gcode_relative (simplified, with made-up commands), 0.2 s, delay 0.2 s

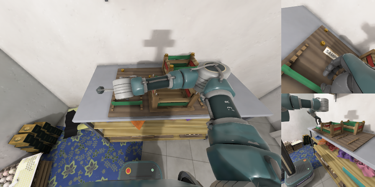R 482 51 907, 5 -1 -100, 100 0 5, 16, tips 15 32 124, 23 62 125, 6 62 125, -10 40 66, -21 39 59. Base. Camera 130 -26 1359, 63 0 -78, -2 -100 -2

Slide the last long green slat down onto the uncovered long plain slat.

G91 G1 X-0.7 Y1.2 Z-8.1 A0.0 B0.0 C0.0 S15.4
